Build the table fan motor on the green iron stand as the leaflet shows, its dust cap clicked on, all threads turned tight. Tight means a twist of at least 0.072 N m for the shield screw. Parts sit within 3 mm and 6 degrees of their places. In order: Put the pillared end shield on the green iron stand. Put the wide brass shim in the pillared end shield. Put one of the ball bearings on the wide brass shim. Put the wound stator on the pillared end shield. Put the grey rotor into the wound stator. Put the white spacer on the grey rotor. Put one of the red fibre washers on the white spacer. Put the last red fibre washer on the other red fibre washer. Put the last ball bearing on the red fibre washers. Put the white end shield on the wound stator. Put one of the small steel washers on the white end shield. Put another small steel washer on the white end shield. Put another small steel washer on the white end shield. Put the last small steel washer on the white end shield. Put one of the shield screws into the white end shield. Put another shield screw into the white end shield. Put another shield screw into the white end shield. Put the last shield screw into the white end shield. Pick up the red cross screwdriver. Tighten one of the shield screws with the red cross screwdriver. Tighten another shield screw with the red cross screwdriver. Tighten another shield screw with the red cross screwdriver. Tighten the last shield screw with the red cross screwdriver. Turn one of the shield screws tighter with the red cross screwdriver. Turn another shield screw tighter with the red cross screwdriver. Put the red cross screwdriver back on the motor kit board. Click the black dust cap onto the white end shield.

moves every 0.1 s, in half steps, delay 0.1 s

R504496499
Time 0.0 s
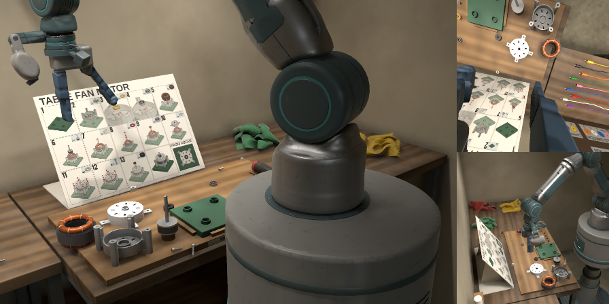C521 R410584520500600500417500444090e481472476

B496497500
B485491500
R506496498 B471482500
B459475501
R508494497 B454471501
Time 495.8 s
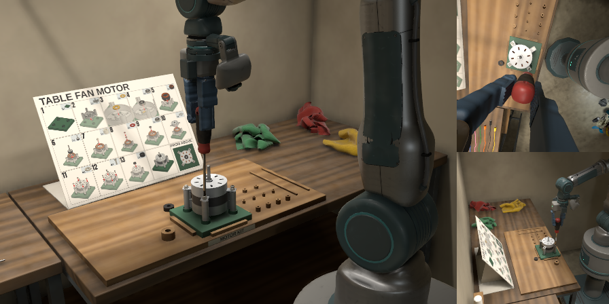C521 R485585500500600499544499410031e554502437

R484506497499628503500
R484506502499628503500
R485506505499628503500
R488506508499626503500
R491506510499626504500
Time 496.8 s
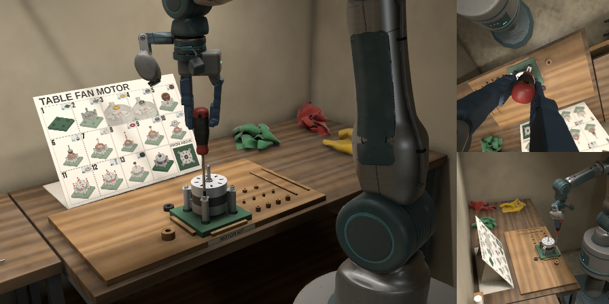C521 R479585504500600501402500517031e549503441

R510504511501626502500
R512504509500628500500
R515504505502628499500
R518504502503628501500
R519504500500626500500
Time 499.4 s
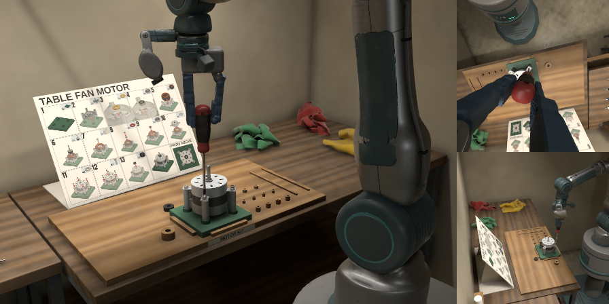C521 R480583501498600501406499467031e552502439

R513498489500374500500
R516498492499374498500
R517496494502374499500
R516496498502374499500
R517498500502374499500
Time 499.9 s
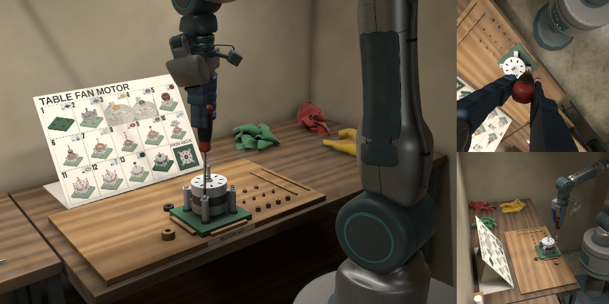C521 R483583500498600499476498403031e553502437

R517498505501374497500
R513498508502374499500
R512498510500374500500
R508498512500374500500
R505498513502374499500
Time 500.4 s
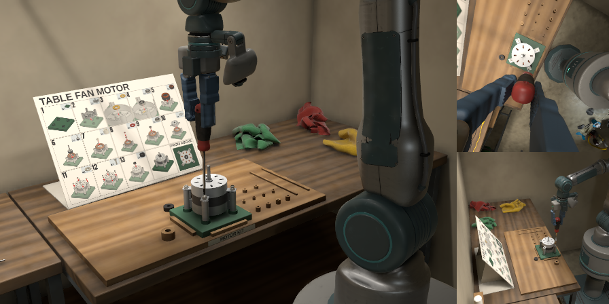C521 R486583501500600498576499435031e554502437

R503496514502374499500
R500496513502374499500
R498498511500382500500
R498498507501424502500
R501498502501468502500
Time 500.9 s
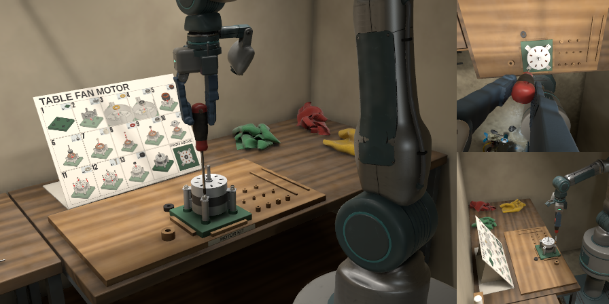C521 R486583505502600499593499537031e552502440

hold
R501496497
hold
hold
hold
hold
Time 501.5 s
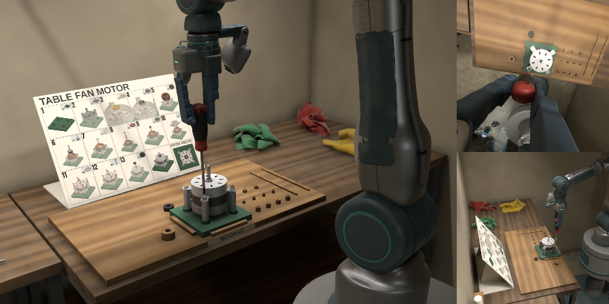C521 R486583505501600499587499549031e552502440

hold
R504500499
R504502501
R504502501
R502502499
R501506497
R501510497500506500500
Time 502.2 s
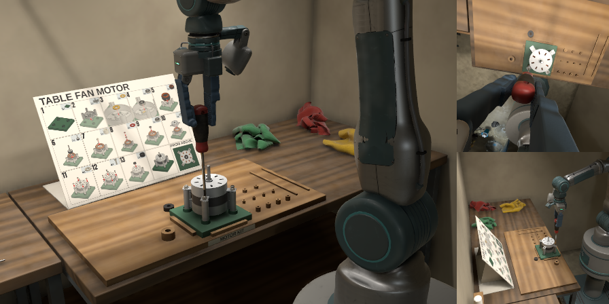C521 R486584505501600499587499549031e552502440

R506508492500548500500
R506508487500594500500
R504508482499620498500
R500508481497626499500
R497508480497628499500
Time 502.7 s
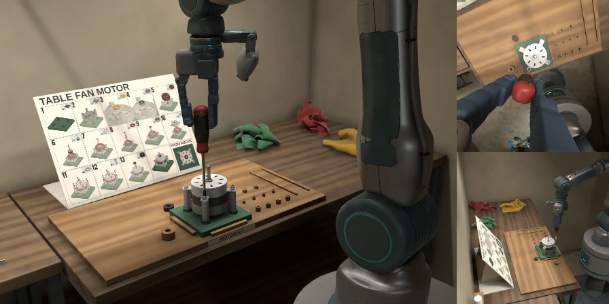C521 R487585503500600499599500488031e553502438

R493508481498628501500
R490508484498626501500
R487508488496626501500
R484508491497628503500
R483508493499628503500
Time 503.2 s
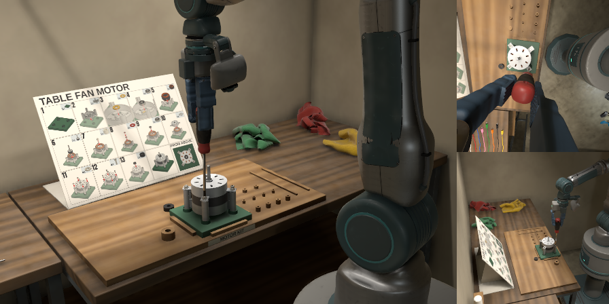C521 R484585500500600499534499406031e553502437

R484508497499626503500
R484508502499626503500
R487508505499628504500
R488508508499628504500
R490508512499628504500
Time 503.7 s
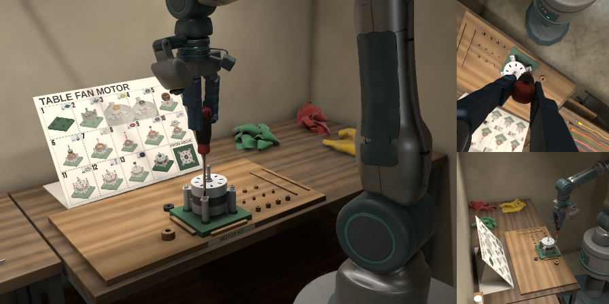C521 R480585501499600501424500435031e551502439

R492508513499626503500
R497508514501626504500
R501508515501628504500
R505508515501628504500
R507508514501628502500
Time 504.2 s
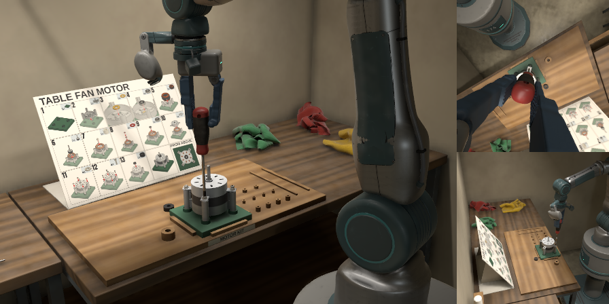C521 R479585504500600501404500528031e549502441

R511508513503626501500
R514508510503626501500
R517508507503628501500
R518508504503628501500
R517508500502628499500
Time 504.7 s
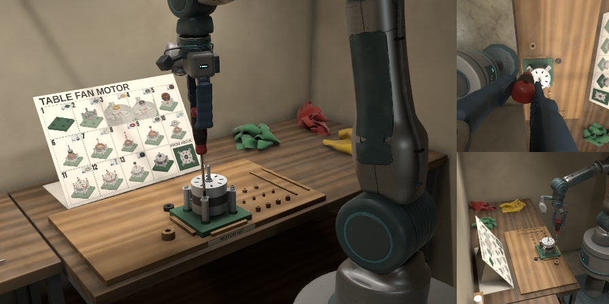C521 R482585507501600500482500598031e549503442

R516508496502618499500
R511508496502578499500
R508508497502534499500
hold
hold
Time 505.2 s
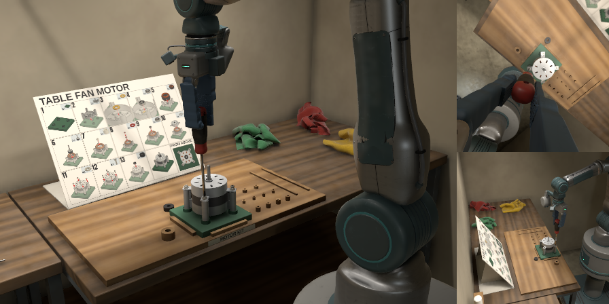C521 R484585507501600500547500588031e550502441

R502500499
R502492499502492499500
R496486499502452499500
R491480499502408499500
R489486498500384500500
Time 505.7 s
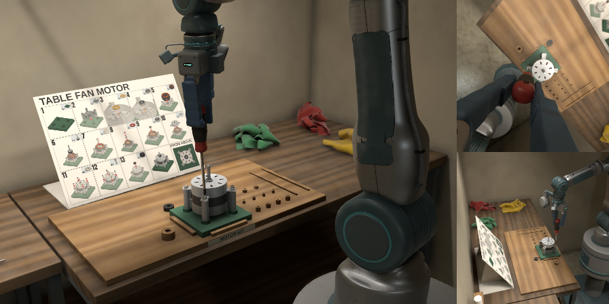C521 R484583507501600501528499596031e550502441

R490492495500380500500
R492498490500378500500
R499498485500378500500
R507498483500378500500
R511496483501378502500
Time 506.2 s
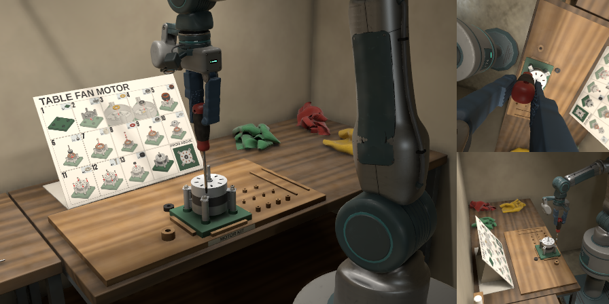C521 R482582505501600502430499571031e550502440

R517496483500378500500
R524498485500378500500
R529498487499378498500
R533498492500378500500
R537498495499378498500
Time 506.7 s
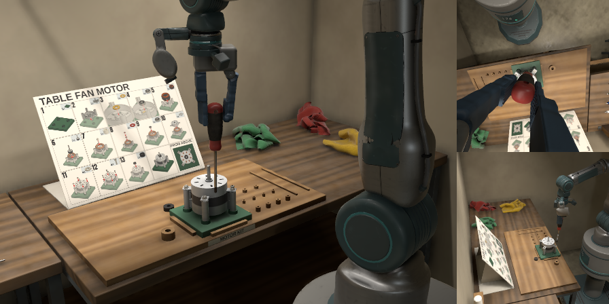C521 R487582502498600501404499473031e555502436

R539498501499378498500
R539498507499378498500
R537498514500378500500
R535496519502378499500
R532496523502378499500
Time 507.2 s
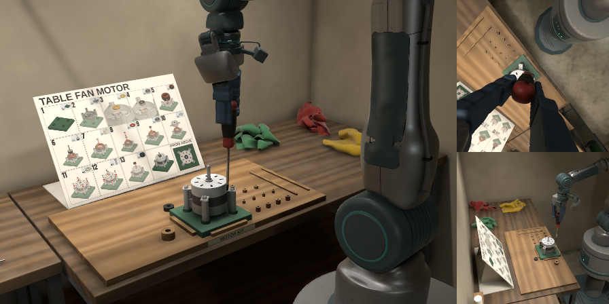C521 R496583504498600498477498403031e558501433

R526498525502378499500
R523498528502378499500
R518498527502378499500
R514498527502378499500
R509498526502378499500
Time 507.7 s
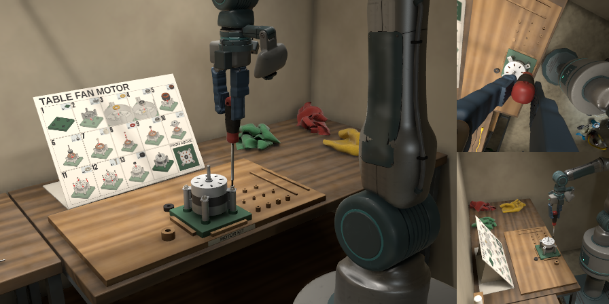C521 R501582510499600498574499433031e557501435

R506496523502376499500
R502498518502376499500
R499500515502386499500
R497500510503426501500
R499500503501470502500
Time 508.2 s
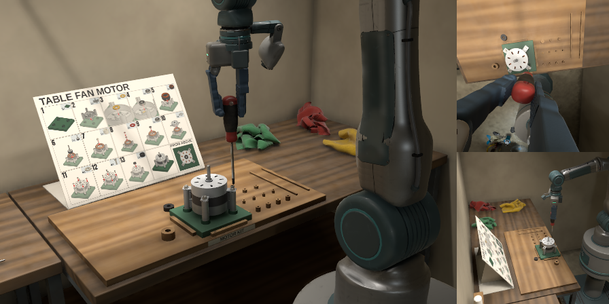C521 R502583516501600499595499531031e554502440

R502498499500494500500
hold
hold
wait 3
R501498496501500502500
R500500494
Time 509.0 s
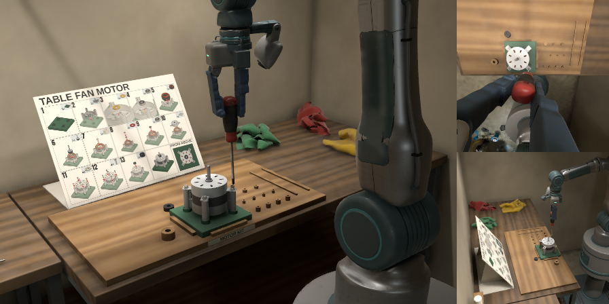C521 R502583516502600499594499534031e554502440

R501500496
R501502497
R500506500
R501510497500508500500
R503508490500548500500
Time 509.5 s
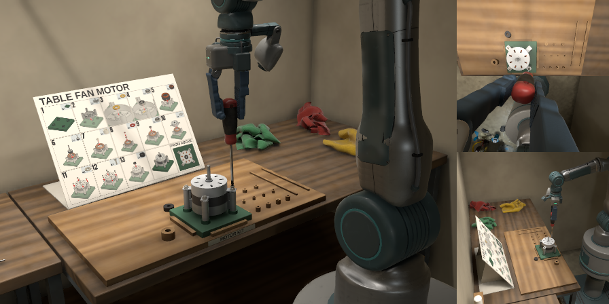C521 R502584516501600499595500533031e554502439

R503506484498594501500
R501506480498620501500
R498506482498626501500
R493506481496626501500
R489506483496628501500
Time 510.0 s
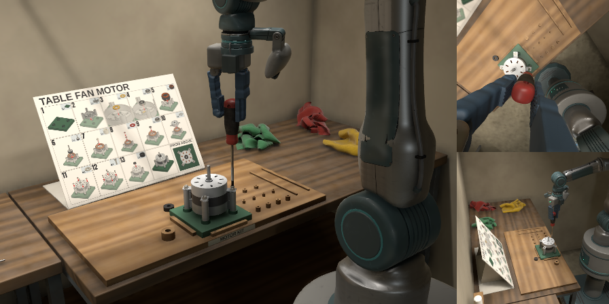C521 R502584513500600500587500451031e556502437

R488506485496628501500
R485506488497628503500
R484506491497626503500
R483506495497626503500
R483506500497626503500
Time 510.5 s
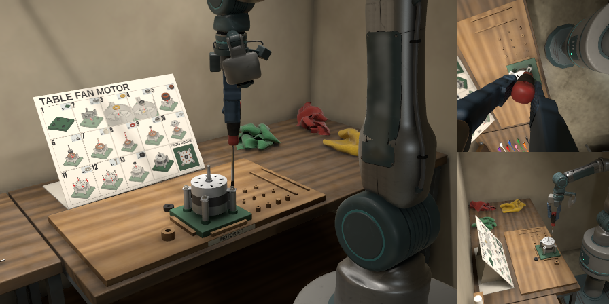C521 R498584511499600500496500400031e556502436

R484506504497628503500
R486506507497628503500
R488506508499628504500
R493506511499626504500
R496506512499626504500
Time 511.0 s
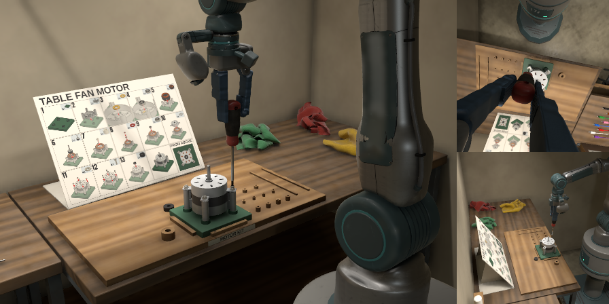C521 R495584513499600502405500468031e554502439

R499506515499628504500
R501506515499628503500
R507506513499628503500
R510506511501628502500
R514506510501628502500
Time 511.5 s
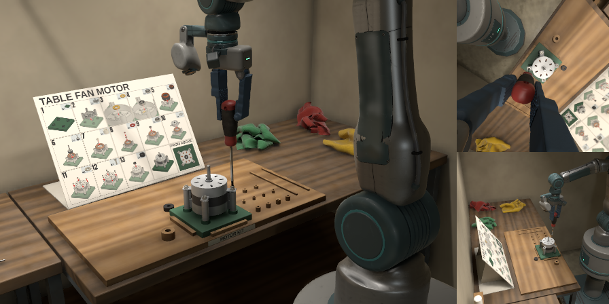C521 R495584517500600501422500562031e552502442

R515506507501626502500
R518506502501626502500
R518506498500628500500
R518506496500628500500
R516506492497620499500
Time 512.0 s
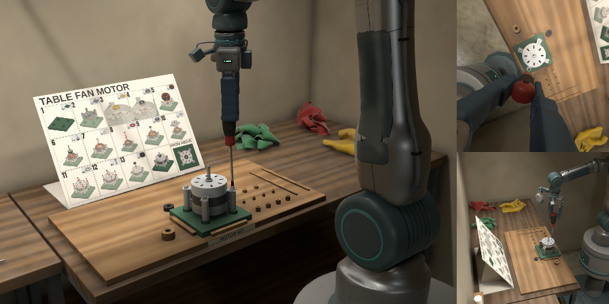C521 R499584518500600501520499598031e553502441

R511506494499578498500
R506506494499534498500
hold
hold
R503498497
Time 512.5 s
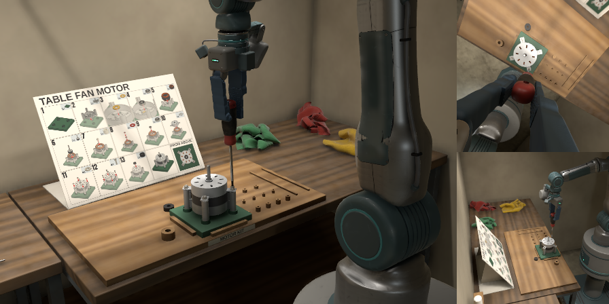C521 R500584517500600500561499579031e554502440

R501490497499492498500
R496488499499450498500
R489490500499406498500
R485494499500380500500
R484496497501376502500
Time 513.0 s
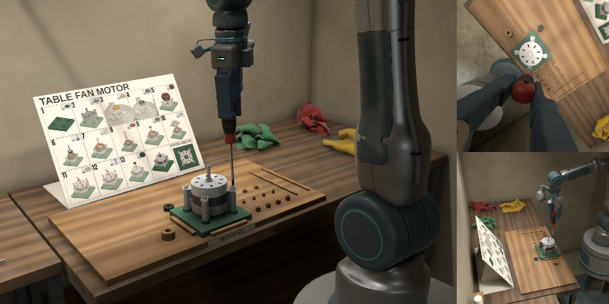C521 R498583518502600500512499599031e553502441

R487496494503374501500
R488498491503374501500
R489496487500374500500
R490498484500376500500
R494498483500376500500
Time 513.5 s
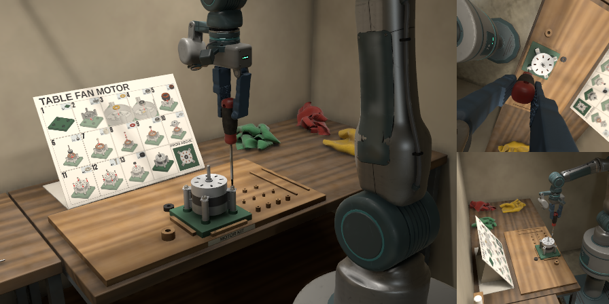C521 R495583516500600502424499565031e553502440

R498498484500374500500
R502496482500374500500
R507498483500374500500
R509498484502374499500
R512498487502374499500
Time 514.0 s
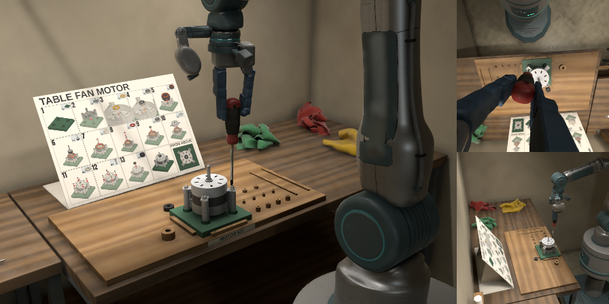C521 R495583512498600501408498462031e555502438

R514498491501374497500
R516498492499374498500
R518496496499374498500
R519496500502374499500
R516498503502374499500
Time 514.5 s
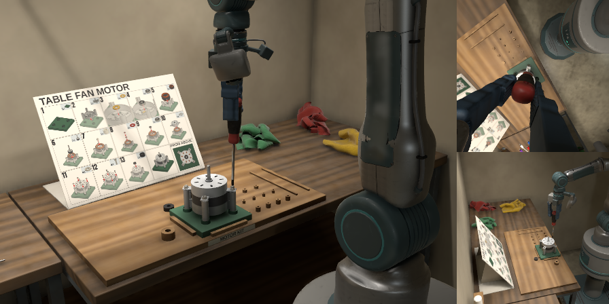C521 R499583510498600499492498400031e556502436

R515498505502374499500
R512498510502374499500
R511496513502374499500
R508498512502374499500
R505498513502374499500
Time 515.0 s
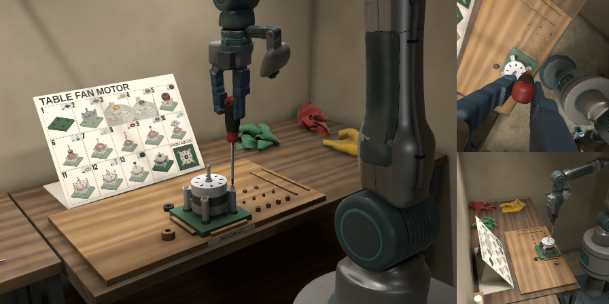C521 R502583513499600498585500448031e556502437

R501498515502374499500
R498498513502382499500
R498498507502422499500
hold
hold
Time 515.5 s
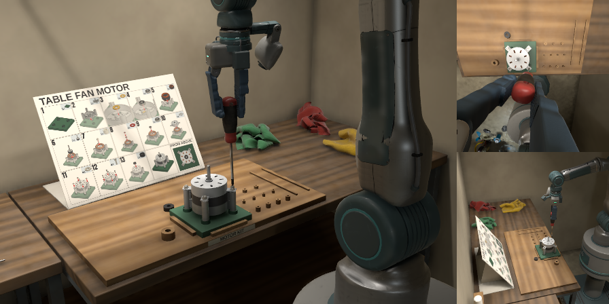C521 R502583516501600499594499534031e554502439

R502496499501500502500
hold
hold
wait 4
R499500498497498499500
R499504498
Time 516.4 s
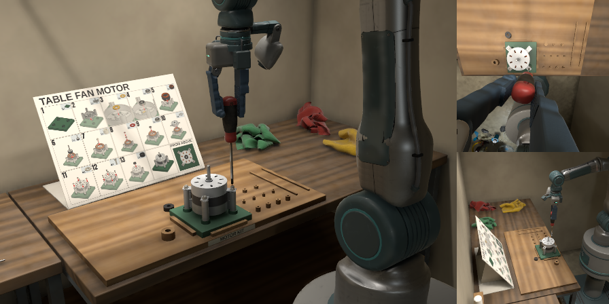C521 R502583516500600500594500534031e555502439

R499510498
R502512495500508500500
R503508490500550500500
R503508484500594500500
R501508480497620499500
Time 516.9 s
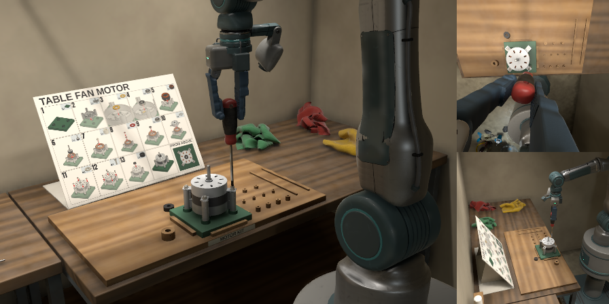C521 R502584516501600499597499523031e554502439

R497508480498626501500
R495508481498628501500
R491508482496628501500
R486508486496628501500
R485508488496628501500
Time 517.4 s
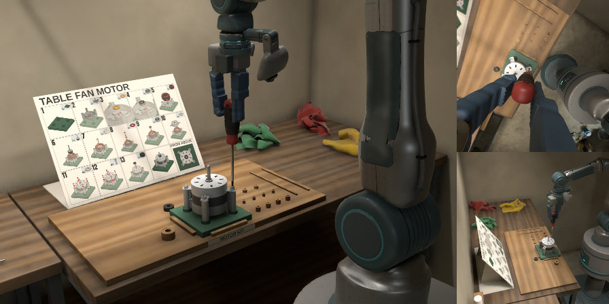C521 R501584512500600500567500426031e556502437

R482508492496626501500
R483508495497626503500
R483508500497628503500
R484508504497628503500
R487508507497628503500
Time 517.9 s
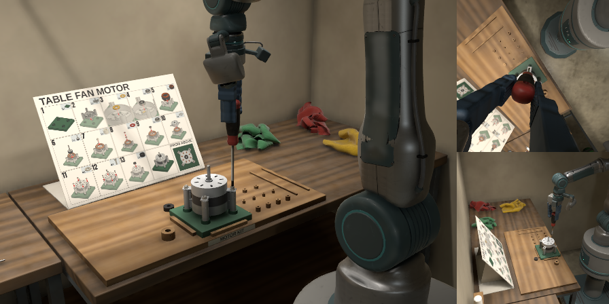C521 R497584511499600501464500407031e555502437

R490508508499626503500
R493508511499626503500
R496508512499628503500
R498508513499628503500
R503508514501628502500
